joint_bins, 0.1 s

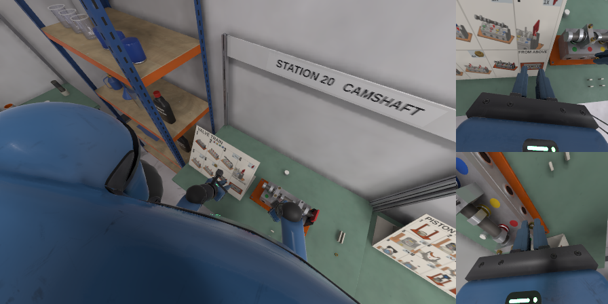R joints -23 -21 118 0 -85 -39, 334 -107 122, 20 9 -98, -87 48 -13, 12. L joints -6 -44 136 11 -54 162, 311 155 209, 61 -22 -76, -35 -94 0, 21. Torso joints 845. Base. Camera 91 31 936, 46 24 -85, 46 -89 0

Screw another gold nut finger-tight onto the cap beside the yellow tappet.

136 130 131 128 121 81 0 128 128 128 128 128 128 56 128 128 128 128
